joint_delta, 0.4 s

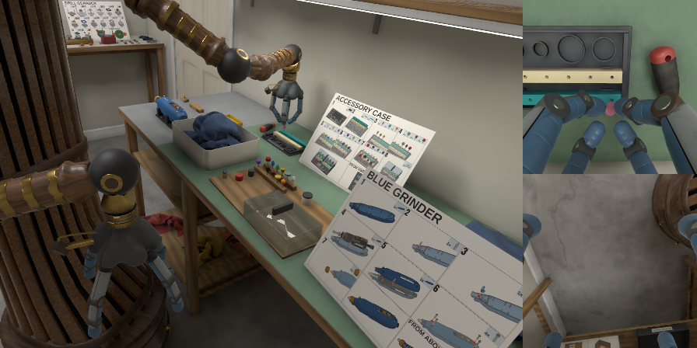R joints 86 37 -104 118 37 -104 -58, 503 -302 57, 0 0 -100, 0 100 0, 195, tips 0 -110 179, 109 0 179, 0 109 179, -109 0 179. L joints 9 56 81 78 -54 -90 -74, 529 744 80, 0 0 -100, -99 -15 0, 23, tips 0 21 179, 21 0 179, 0 -21 179, -21 0 179. Torso joints 456. Base. Camera 903 -734 663, -26 83 -50, 94 34 7

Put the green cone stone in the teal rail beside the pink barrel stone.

L407511514604482449496499t500500500i499500500m500501500r500500500 B500500500
